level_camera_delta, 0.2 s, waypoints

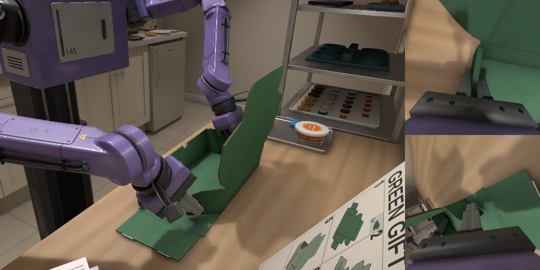R 2 397 499, 54 76 37, -62 65 -44, 0. L 131 413 767, 42 88 -23, -48 0 -88, 13. Base. Camera 443, 2 43 90, 100 -4 0

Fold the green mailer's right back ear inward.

R500506558501539500500 L503505500499499499491 B500500500
